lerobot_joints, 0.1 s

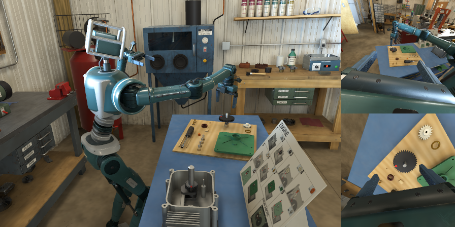R joints 92 30 -78 41 -93 98 5, 627 -306 161, 1 10 -99, 12 -99 -10, 110. L joints 48 40 6 132 -81 83 -2, 366 146 391, 41 -88 -24, -91 -39 -11, 110. Torso joints 390. Base. Camera -467 -1309 682, 53 77 -37, 82 -58 -4
{"right_j1.pos": 92.0, "right_j2.pos": 29.5, "right_j3.pos": -77.5, "right_j4.pos": 41.1, "right_j5.pos": -93.3, "right_j6.pos": 98.1, "right_j7.pos": 5.3, "right_grip.pos": 100, "left_j1.pos": 47.9, "left_j2.pos": 39.6, "left_j3.pos": 5.9, "left_j4.pos": 131.6, "left_j5.pos": -80.8, "left_j6.pos": 82.5, "left_j7.pos": -2.4, "left_grip.pos": 100, "t1.pos": 389.5, "forward.pos": 0.0, "left.pos": 0.0, "turn_left.pos": 0.0}

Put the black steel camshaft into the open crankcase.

{"right_j1.pos": 93.3, "right_j2.pos": 28.4, "right_j3.pos": -80.6, "right_j4.pos": 39.2, "right_j5.pos": -94.9, "right_j6.pos": 98.3, "right_j7.pos": 4.6, "right_grip.pos": 100, "left_j1.pos": 47.8, "left_j2.pos": 39.5, "left_j3.pos": 5.9, "left_j4.pos": 131.6, "left_j5.pos": -80.8, "left_j6.pos": 82.5, "left_j7.pos": -2.4, "left_grip.pos": 100, "t1.pos": 389.4, "forward.pos": -0.2, "left.pos": 0.0, "turn_left.pos": 0.0}
